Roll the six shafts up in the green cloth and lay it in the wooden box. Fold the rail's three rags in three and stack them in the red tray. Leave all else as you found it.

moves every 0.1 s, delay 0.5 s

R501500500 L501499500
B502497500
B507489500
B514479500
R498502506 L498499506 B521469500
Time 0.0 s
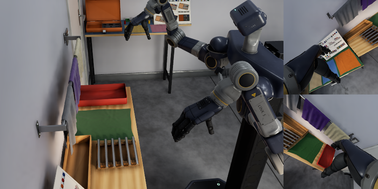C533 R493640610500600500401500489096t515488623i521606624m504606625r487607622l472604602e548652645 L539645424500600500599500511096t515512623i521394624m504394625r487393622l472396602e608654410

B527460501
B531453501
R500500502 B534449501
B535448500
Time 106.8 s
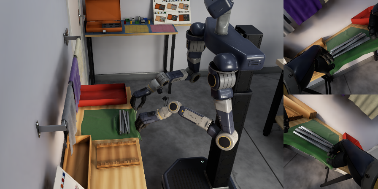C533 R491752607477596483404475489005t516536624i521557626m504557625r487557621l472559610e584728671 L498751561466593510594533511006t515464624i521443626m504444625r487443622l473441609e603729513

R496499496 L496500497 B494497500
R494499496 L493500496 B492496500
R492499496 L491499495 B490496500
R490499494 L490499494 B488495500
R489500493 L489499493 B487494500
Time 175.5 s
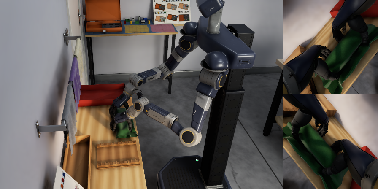C533 R467759596501600494412498453074t515498624i521589625m504584625r488589622l473584611e538723672 L471759568499600506596502474074t516501624i521409625m504415625r487412622l474418611e557722508

Rm500495500r499495500 Lr500505500
R501501500m500494500r500495500 Lt499486501i500507500m500503499r500500499
Rr500495500 Lt500473500i500513500m500506498r500498500
R501501500t500505501i500497501m500499500r500500499 Lt501463498i500518500m500510498r500498500l500501500
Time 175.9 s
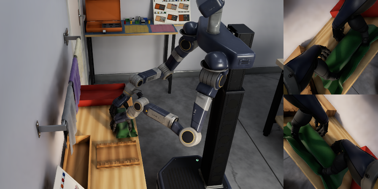C533 R467759596500600494412498453072t515498624i521589625m504582626r488584622l473590609e538723672 L471759567499600506596503474074t516502624i521409625m504417625r487417622l473418611e557722508

Rt500514501i499493501m500496499r500501500 Lt501464497
Rt500527500i499487500m500493498
Rt501538497i499481498m500491497l500499500 Lt499468496i500519499r500501500l500502500
Rt501537497m501491498
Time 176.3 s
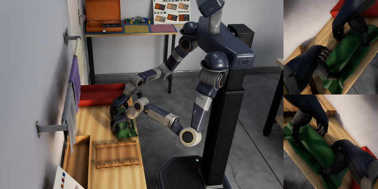C533 R467759596500600494412497453072t515498624i521588625m504581626r487577622l472590609e538723672 L471759567499600506596503474072t516500624i521410625m504417625r487420621l472410609e557722508

Rl500499500 Lm501512498
Rl500498501 Ll500501500
Rt500536496 Ll500501500
Ll500501500
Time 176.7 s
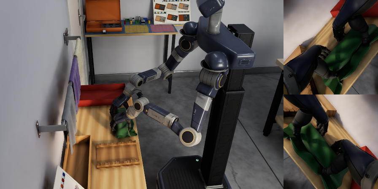C533 R467759596500600494412498453068t516500624i520587626m503580625r487578622l473590609e538723672 L471759567499600506597502474067t518495625i521411626m503416625r487420622l473412609e557722508

Rr500499500l500501500 Ll500501500
Ri500480498m500490498 Ll500501500
Ll500501500
Rt499536496 Ll500501500
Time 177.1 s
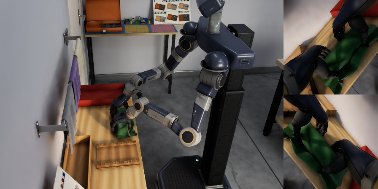C533 R467759596501600494412498453067t518501624i520587625m504580625r487578622l472588610e538723672 L471759567499600506597502474067t518495625i521411625m503416625r487420622l473414609e557722508

Rm501489498 Ll500501500
Ll500501500
Ll500501500
hold
Ll500501500
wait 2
Rt499535496i500481498m501490498 L501500501500501500500l500501500
Rt498526499i501487500m501495499r500504500l500503499 L500499501
Rt497510501i501498501m501505500r500511500l500505498 L500497501499501499500
Rt496501500i501504500m501511500r500514500l500505498 L500495501499501497500l500501500
Rt496500500i501504500m500511500 L500493502499501497500
Rt496500500m500507500l499504499 L500492502499501497500
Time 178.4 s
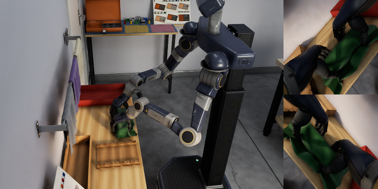C533 R467759596501600494412498453067t519502624i520587625m503581625r487577622l472588610e538723672 L471759567500600506597502474067t518495625i521411625m503416626r487420622l473419609e557722508

Rt496501500m500502500 L501492501499501496500r500501500l500501500
L501492501498501496500
Rt497503500r500498500l500499500 L501492502497501496500t498469496
Rt499508501i499498500m500499500r500496500l500496501 L500491503497501495500
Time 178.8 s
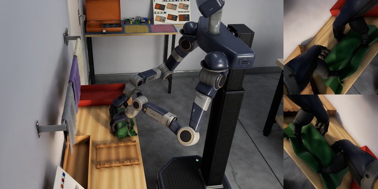C533 R467759596501600494412498453075t517501624i521590626m504590625r487591622l473590609e538723672 L471758568503600504597498475066t519494625i520411625m503416626r487420622l473420609e553720508

Rt499509501m500498500 L500491503496501495500
Rt499502500i500500499m500499500r500503500l500503499 L500491503495501495500
Rt499502500i500501500 L501493503496501496500
Rt498502500m500501500 L501494502498500497500
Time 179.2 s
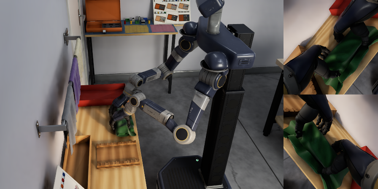C533 R467759596501600494412498453078t516499624i521592626m504592625r487591622l472593608e538723672 L471755568509600501596492475066t519494625i520411625m503416626r487421622l472420609e548718508

Rt498504500l501500500 L501496501499500498500
hold
Rt497505501l500500501 Li500520499m501513498l500501500
hold
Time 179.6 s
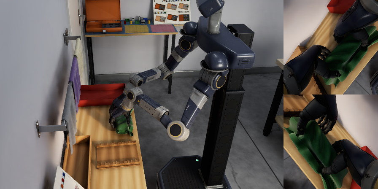C533 R467759596501600494412498453077t516499624i521591625m504591625r487592622l472593608e538723672 L471752569516599495596483476066t520494625i520411625m503416626r487421622l472420609e541713509

Rt497505501
R501501499t497506501 L501497500499501500500
R501501498t497506500 L501496501l500499500
R501501498 L501495502499501500500
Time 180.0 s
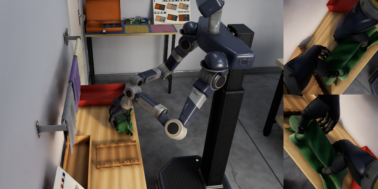C533 R467759596501600494412498453077t516500624i521592626m504592625r487592622l473593608e538723672 L471751569518598494595481477066t520494625i520411625m503416626r487421622l472421609e539713509

R501502498e498498501 L501495502498501500500
Rt499507500 L501496501l500501500
R500501499
Rt501508501
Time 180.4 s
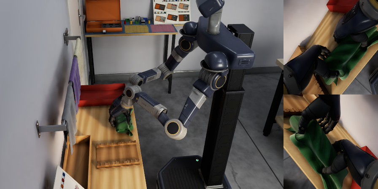C533 R468759595501600494412498453077t514500625i521592626m504592625r487592622l473592608e538723672 L471751569518598493595481477066t520494625i520411625m503416626r487421622l472421609e539712510

Ll500499500
Rt502506501i500497500m500496500r500497500l500496501
Rt502503501i500496500m500495500r500496500l500495501
Rt502502501m500495500r500496500l500496500 Ll500501500
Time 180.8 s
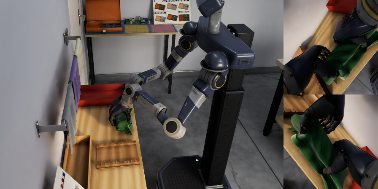C533 R468759595501600495412498453076t513500624i521592626m504592625r487592622l473592608e537722672 L471750569518598491595481477066t520494625i519411625m503416626r487421622l472421609e537711510

Rt502501500i500496500m500495500r500496500l499500499
Rt501501500i500496500m500495500r500496500l499502499
Rt501501500i500496500m500495500r500496500l499503498 Ll500499500
Ri500496500m500495500r500495500l499503498
Ri500496500m500495500r500495500l499503498
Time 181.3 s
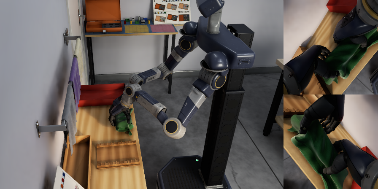C533 R468759595501600494412498453073t514499624i521588626m504587625r487589622l474584611e537722672 L471750569518598491595481477066t520494625i519411625m503416626r487421622l472421609e538711510

Ri500496500m500495500r500495500l499508498
Ri500496500m500495500r500495500 Ll500501500
Ri500496500m500495500r500495500
Ri500496500m500495500r500494500
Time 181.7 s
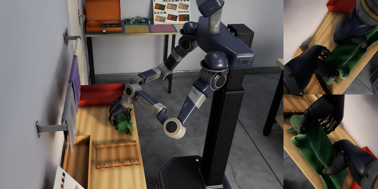C533 R467759595500600494412498453070t515498624i521584626m504581625r487584622l473583611e537722672 L471750569518598491595481477066t520494625i519411625m503416626r487421622l472421609e538711510

Ri500496500m500495500r500494500
Rm500494500r500494500 Ll500499500
Ri500495500r500494500
Rm500494500r500494500
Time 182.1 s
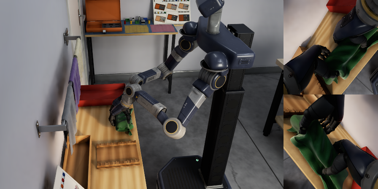C533 R467759595500600494412497453067t515497624i521582626m504576625r488578622l472589609e537722672 L471750569518598491595481477066t520494625i519411625m503416626r487421622l472421609e538711510

Rm500493499r500494499
Ri501495499r500493499 Ll500501500
Rt498504501i501494500m500493499r500493499
Rt498504501r500498499
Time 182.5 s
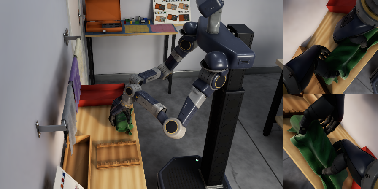C533 R467759595500600494412497453066t516496624i520581626m504574626r488570622l472590609e537722672 L471750569518598491595481477066t520494625i520411625m504416626r487421622l472421609e538711510

Rt497504501i500495500 Lt498469495
Rt497504501i500494500m500493500 Ll501499500
Ri500498499m500493499 Lr500501500
Lt498469495m501514497l500501500
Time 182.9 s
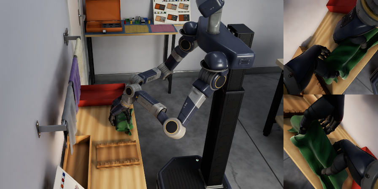C533 R467759595500600494412497453067t518494624i521579626m504572626r487567622l472590609e537722672 L471750569518598491595481477065t520494625i520411626m504416626r487421622l472421609e538711510

Rt498505501m500492499 Lt498468495i501520498l500501500
Ri501500500 Lr500502500
Lm500515497l500501500
R502501501501499499500m500492499 L501498500501501500500
R502500501502499500500t497508502i500498500m500496498 L501498500502501500500
R502497500504500500500t498521503i500492499m500492497r500498500 L501497499504501500500
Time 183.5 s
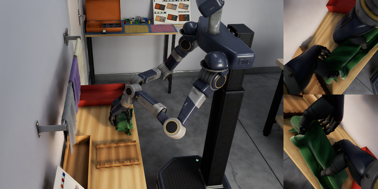C533 R467759595500600494412497453068t517491623i521578625m504570626r487567622l472590609e537722672 L471750569517598491595481477065t520493625i520412625m504416626r487421622l472422609e538711510

R502494500505500501500t498533502i499486498m500489496r501497499l500499500 L501496498505501501500
R501490500506499502500t499539500i499482497m500487495r501496499 L502496497506500501500i500520499
R500488499507500502500l500498501 L502496497507500501500
R500488499507500502500t497535499l500498501 L501497497508501502500
R500488499507499502500t496534498i500483497 L501497497508501502500
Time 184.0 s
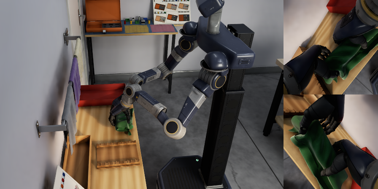C533 R467759595499600496412498452068t518491624i521579625m504569627r487567622l472590609e536722672 L471750569517598493595482476065t520493625i520412625m503416626r487422622l472422609e539712509

R501489499507499502500t496534498m501490497l501500500 L501497498507501501500e508502495
R501489499506499502500 L501497498506501501500
R501491499505499502500t496534498i500483497m501490497 L501497499504501500500
R502494499503499501500i501482497m501490497l500501500 L501497499503501500500t497467495i500521499l500501500
